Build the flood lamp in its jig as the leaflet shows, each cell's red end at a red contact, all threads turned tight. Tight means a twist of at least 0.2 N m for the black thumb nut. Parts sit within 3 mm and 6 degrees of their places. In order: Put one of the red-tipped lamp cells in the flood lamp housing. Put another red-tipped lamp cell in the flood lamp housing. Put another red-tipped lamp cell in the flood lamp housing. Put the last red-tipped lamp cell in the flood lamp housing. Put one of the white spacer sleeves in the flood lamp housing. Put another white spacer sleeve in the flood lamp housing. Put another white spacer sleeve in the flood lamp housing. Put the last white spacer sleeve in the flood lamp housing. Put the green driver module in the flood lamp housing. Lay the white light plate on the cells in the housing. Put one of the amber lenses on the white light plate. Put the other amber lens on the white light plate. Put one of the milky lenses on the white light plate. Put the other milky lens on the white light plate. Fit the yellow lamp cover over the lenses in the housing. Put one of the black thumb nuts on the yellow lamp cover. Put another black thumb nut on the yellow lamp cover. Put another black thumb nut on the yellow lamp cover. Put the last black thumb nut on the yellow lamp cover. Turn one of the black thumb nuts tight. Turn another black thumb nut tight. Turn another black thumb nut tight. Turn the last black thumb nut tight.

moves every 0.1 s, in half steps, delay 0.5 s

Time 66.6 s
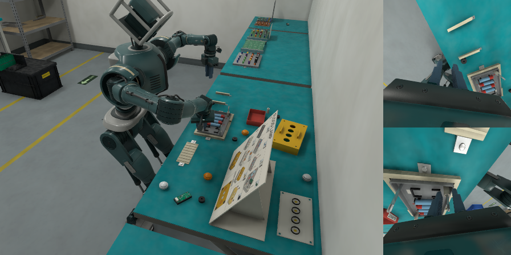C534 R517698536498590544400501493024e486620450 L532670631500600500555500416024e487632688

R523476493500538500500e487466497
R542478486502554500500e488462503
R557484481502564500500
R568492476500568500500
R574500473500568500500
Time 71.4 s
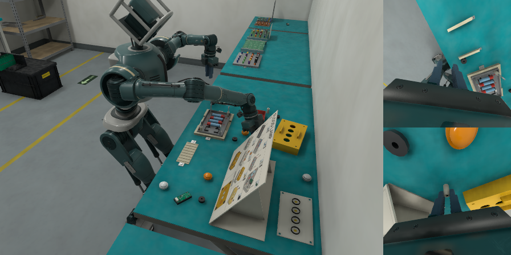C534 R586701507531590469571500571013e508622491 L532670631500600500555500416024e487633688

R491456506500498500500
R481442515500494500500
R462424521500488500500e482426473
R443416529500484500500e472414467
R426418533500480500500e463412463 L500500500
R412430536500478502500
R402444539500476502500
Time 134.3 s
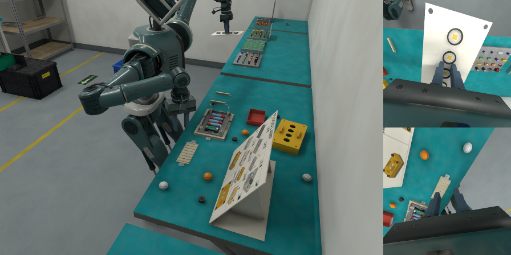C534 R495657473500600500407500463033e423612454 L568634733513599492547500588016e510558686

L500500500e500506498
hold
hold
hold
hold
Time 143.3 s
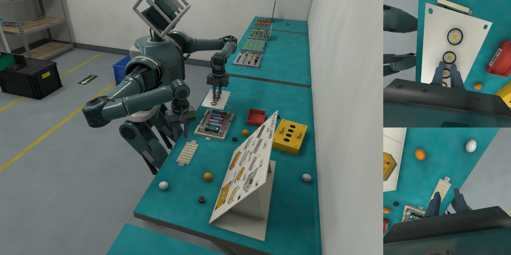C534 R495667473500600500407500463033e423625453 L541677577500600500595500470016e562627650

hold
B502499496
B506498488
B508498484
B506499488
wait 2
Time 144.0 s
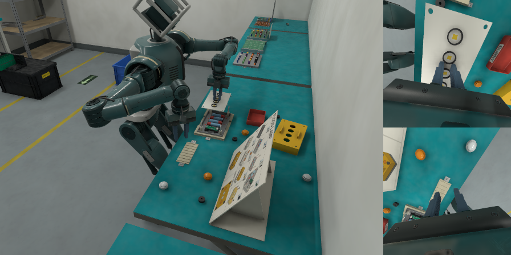C534 R495667473500600500407500463033e423625453 L541678575500600499596500470016e563627646

hold
hold
L500500500
hold
hold
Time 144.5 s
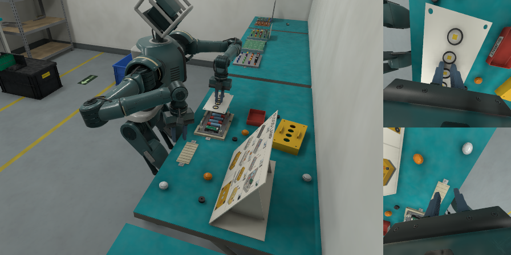C534 R493667470500600500406500467033e421625453 L543678570500600500594500467016e567627641

hold
L498498492
L494498481
L487500462
L482502449
L481506443
L482514447
L487520462
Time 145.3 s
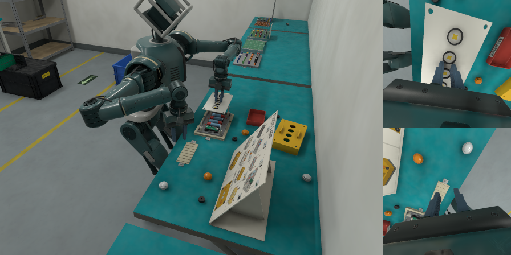C534 R493667470500600500406500467033e421625453 L543678570500600499594500467016e567627641

L493520479
L498514492
L499508496
L498504498
L498500500
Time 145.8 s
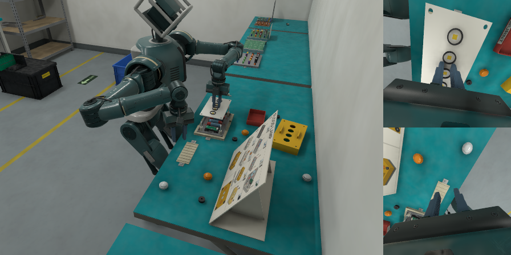C534 R493667470500600500406500467033e421625453 L539679557500600500594500467016e567628626

hold
hold
hold
hold
hold
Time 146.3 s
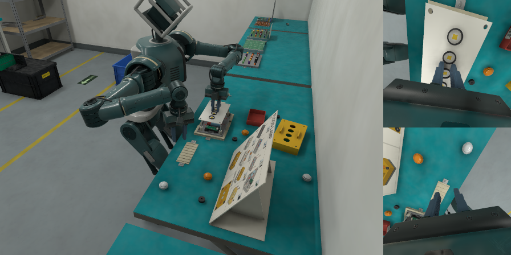C534 R493667470500600500406500467033e421625453 L538683554500600500594500467016e567630623

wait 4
L504502501502498500500
L508504500503496497500
L506508501
L502510500
L500510500
L500508500
hold
hold
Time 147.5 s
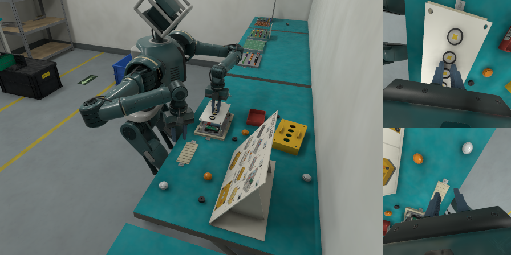C534 R493667470500600500406500467033e421625453 L539684554501600501595499468016e567630623

L500500500
hold
hold
hold
L500498500
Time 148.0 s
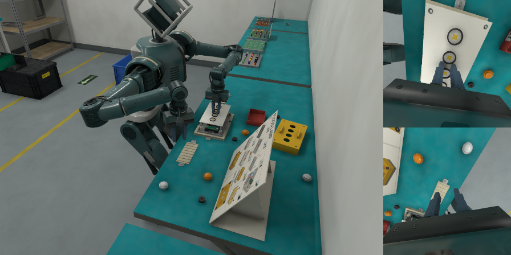C534 R493667470500600500406500467033e421625453 L539686554501600501595499469016e567631623

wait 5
L500500500
L500512500
L500524500
L500530500
L500530500
L500524500
L500514500
hold
hold
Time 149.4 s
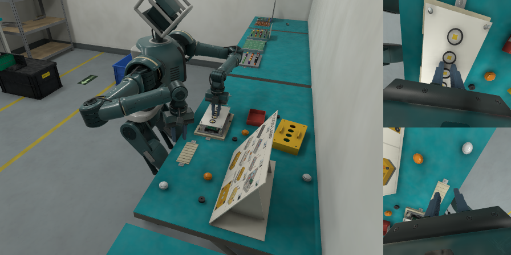C534 R493667470500600500406500467033e421625453 L539690554501600501595499469016e567633623

hold
hold
hold
hold
hold
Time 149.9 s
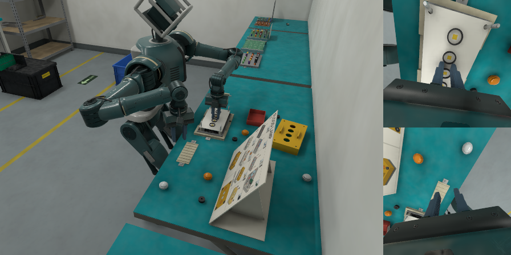C534 R493667470500600500406500467033e421625453 L539694554501600501595499469016e566635623

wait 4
L500500500500500500512
hold
hold
hold
L500500500500500500530
L500492500
L500484500
L507472496496500501500
L518464490491500504500
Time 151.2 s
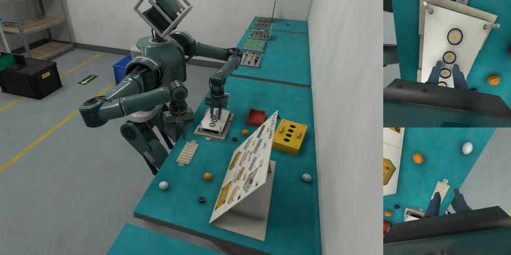C534 R493667470500600500406500467033e421625453 L539694554501600501595499469028e566635623

L540468477483498506500
L562476465477498507500
L579486459476500510500
L586490456474500510500
L590494455473498508500
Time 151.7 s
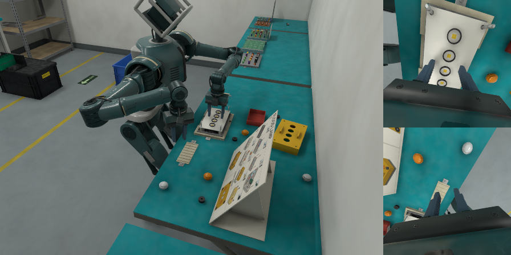C534 R493667470500600500406500467033e421625453 L539691554501600500595499469058e567634624

L590494455473498508500
L577504460477498507500
L559516464479498505500
L539524473482498504500
L519528483488500503500
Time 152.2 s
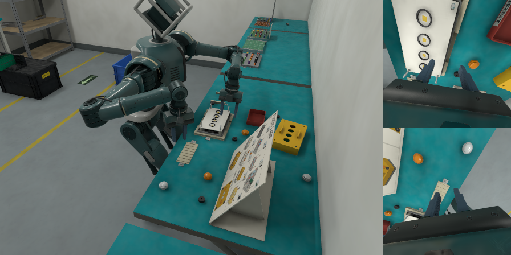C534 R493667470500600500406500467033e421625453 L556685545493598480595500469058e567635630

L506522490494500501500
L501514496
L500506498
hold
hold
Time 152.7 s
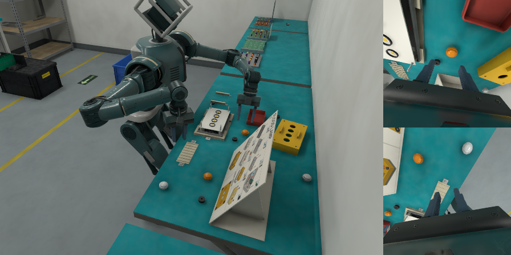C534 R493667470500600500406500467033e421625453 L574687535487591461596501471058e566641630

hold
hold
L500510500
L502522498
L501538496498500498500
L501546494
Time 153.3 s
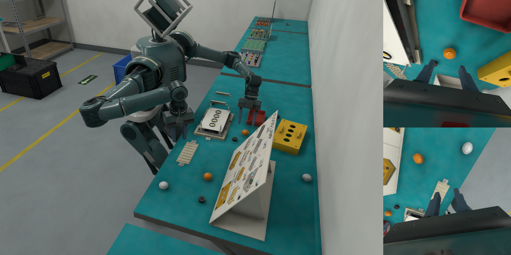C534 R493667470500600500406500467033e421625453 L575691534487590459596501471058e565643629

L499542496
L499532496
L499520496
L500512498
hold
hold
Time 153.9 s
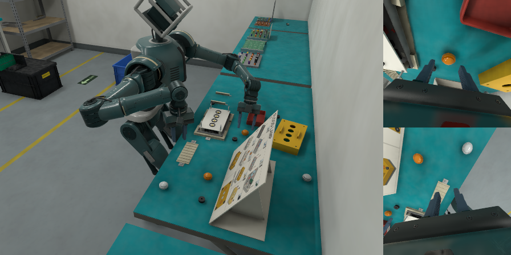C534 R493667470500600500406500467033e421625453 L575698533487590458596500471058e564647629

L500500500500500500460
L500500500500500500460
L500500500500500500460
L500500500500500500460
L500500500500500500460
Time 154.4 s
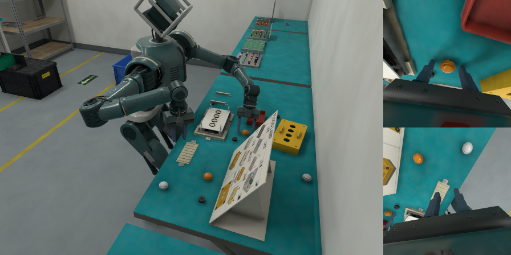C534 R493667470500600500406500467033e421625453 L575703532487590458596500471058e564649628

hold
hold
hold
L500488500
L498472502
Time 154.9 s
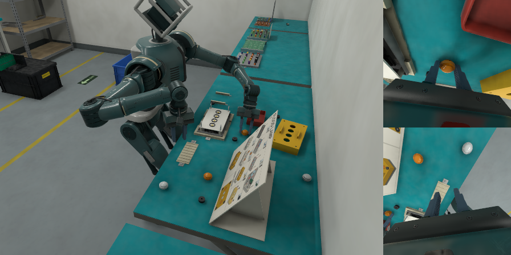C534 R493667470500600500406500467033e421625453 L575703532487590458596500471035e564649628

L496452509
L489438515
L467434516
L438442514500502502500
L406456511
L387466507500504502500
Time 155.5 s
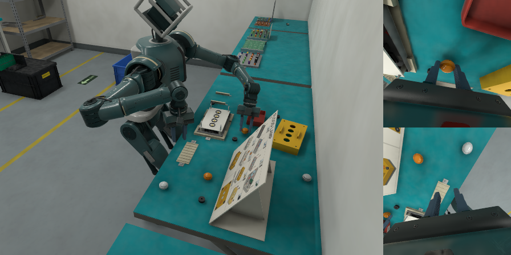C534 R493667470500600500406500467033e421625453 L575699533487590458596500471034e564648628

L379474507e503484495
L384480506
L402496504500502502500
L427516502
L455532502
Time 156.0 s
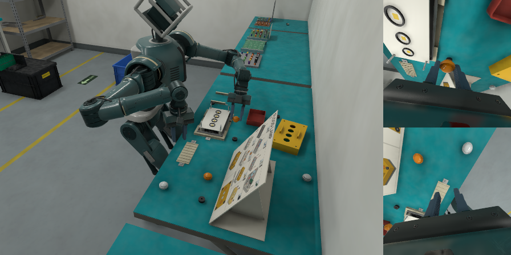C534 R493667470500600500406500467033e421625453 L559684536487590458595500470034e566642634

L478536501500502500500
L492528500
L498516500
hold
hold
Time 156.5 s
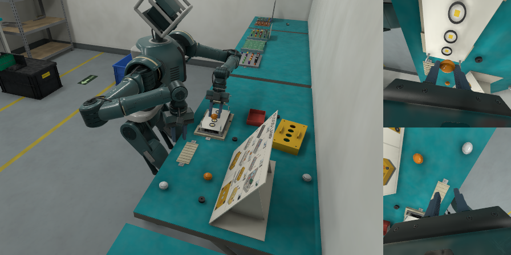C534 R493667470500600500406500467033e421625453 L534683538486590458595500468034e566641631

hold
hold
hold
hold
hold
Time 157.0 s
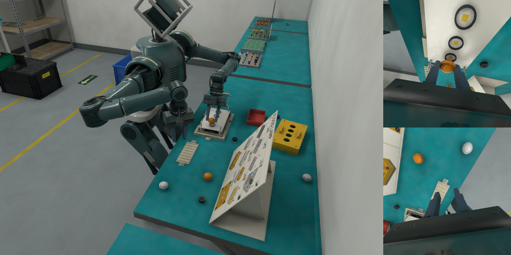C534 R493667470500600500406500467033e421625453 L532688538486590458595500468034e565644631

L506504499
L510508500
L508514500
L502516500
L500514500
L500510500
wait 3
R505504497502504502525 L500500500
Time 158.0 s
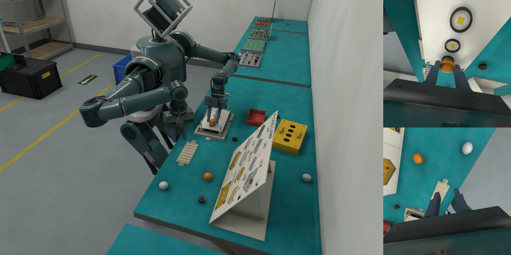C534 R493667470500600500406500467033e421625453 L533691538486590458595500468034e565645632

R510508491504508501500 L500502500500500500510
R521516485511516502500
R534522478515522503500 L500498500
R549530470519528504500 L500488500
R558536464521534503500 L500476500
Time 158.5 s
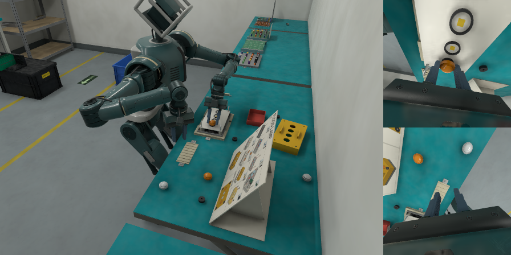C534 R493667470500600500406500467033e421625453 L533692538486590458595500468034e565646632

R562538459523536503500 L500466500500502500500
R562538459525538501500 L501460506502504500500
R561536461526540496500 L505460530508510498500
R556536467526540496500 L509462555511518495500
R544540478521534495500 L513470585513522493500
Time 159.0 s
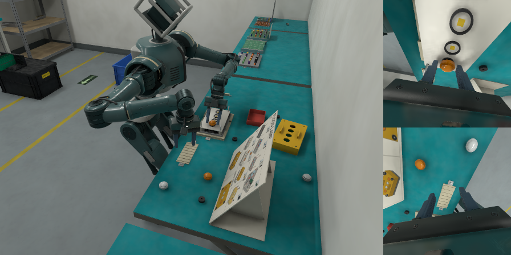C534 R500672465499599511401500483058e427624451 L533692538486590458595500468044e565646632

R534540486515528494500 L518480605515524493500
R521536493511520495500 L520486616515524493500
R512530499507512496500 L522488622515524493500
R505518503503506497500 L524490622513522493500
R500510502 L524490624513520493500
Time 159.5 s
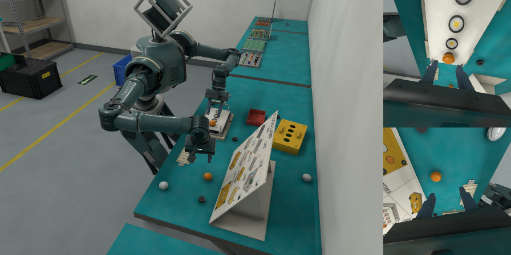C534 R516682455506594533402499519058e439625448 L534682544484592464592500461044e566639635

R498504500500502500500 L523492626510518491500e447476611
R500502500 L523490626510518491500e437476609
R500500500 L525490626511516493500e426478605
L527490625509516494500
L525490626508516492500
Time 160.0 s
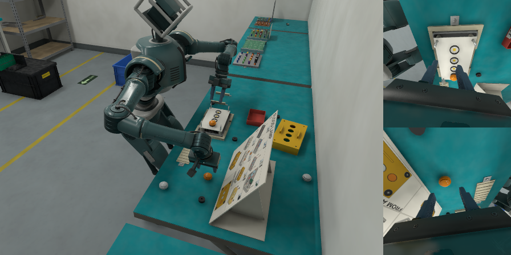C534 R521691453515590541406500534058e441626447 L540677574485596478582500442044e563633659

L523490626510518490500
L525490626510518490500
L526490623510518490500
L523492608508516492500
L519494592508514492500
